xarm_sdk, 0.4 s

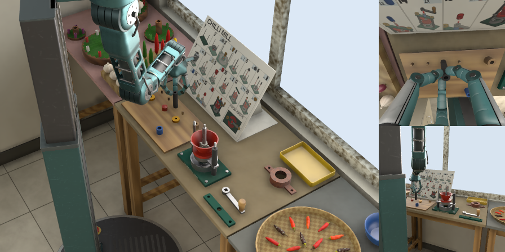R 287 350 89, 0 0 -100, -16 -99 0, 12, tips 0 -6 152, 15 9 152, -16 9 152. Base. Camera 38 -1448 1590, 12 72 -68, 99 -17 0
arm.set_servo_cartesian([287.1, 349.5, 88.9, 179.9, -0.1, -9.2])
arm.set_gripper_position(67)
arm.move_thumb(0.0, -5.8, 152.1)
arm.move_index(15.5, 8.9, 152.2)
arm.move_middle(-16.2, 9.3, 152.2)
base.move(0.0, 0.0, 0.0)

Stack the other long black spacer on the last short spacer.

arm.set_servo_cartesian([289.1, 336.2, 129.1, 179.9, -0.1, -9.2])
arm.set_gripper_position(0)
arm.move_thumb(0.0, -2.2, 149.0)
arm.move_index(7.4, 4.4, 148.5)
arm.move_middle(-7.9, 4.8, 148.5)
